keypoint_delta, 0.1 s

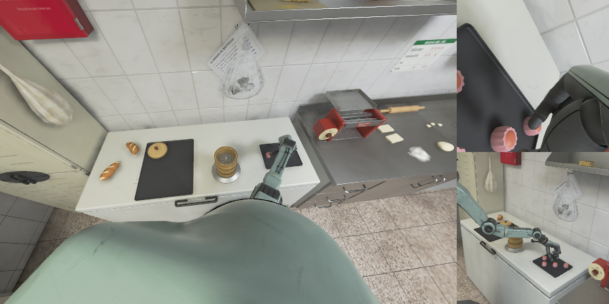R 395 852 599, 46 89 2, -3 0 100, 17, tips 20 31 148, 20 81 150, 8 52 89, -13 48 80. Base. Head 26 56. Camera 927, 0 83 56, 100 0 0

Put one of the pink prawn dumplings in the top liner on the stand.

R503527506503498491502499508t500494500i500506500m500500500r500500500 B500500500
